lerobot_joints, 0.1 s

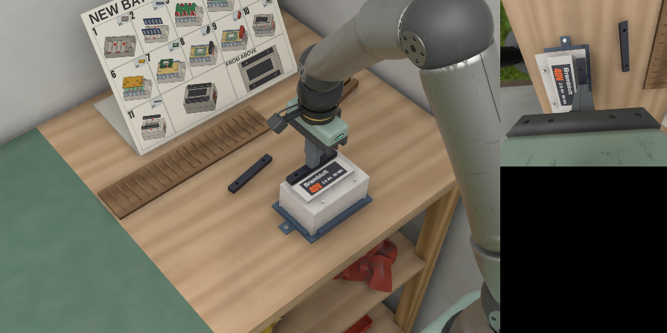R joints -7 28 -17 115 12 39 73, 497 -51 96, 0 0 -100, 100 1 0, 0. Torso joints 525. Base. Camera -104 582 1065, 51 -41 -75, -63 -78 0
{"j1.pos": -7.5, "j2.pos": 27.9, "j3.pos": -16.8, "j4.pos": 114.6, "j5.pos": 12.5, "j6.pos": 39.2, "j7.pos": 72.5, "grip.pos": 0, "t1.pos": 525.4, "forward.pos": 0.0, "left.pos": 0.0, "turn_left.pos": 0.0}

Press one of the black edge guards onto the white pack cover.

{"j1.pos": -7.2, "j2.pos": 28.7, "j3.pos": -16.6, "j4.pos": 114.5, "j5.pos": 12.8, "j6.pos": 38.5, "j7.pos": 72.2, "grip.pos": 0, "t1.pos": 525.3, "forward.pos": 0.0, "left.pos": 0.0, "turn_left.pos": 0.0}
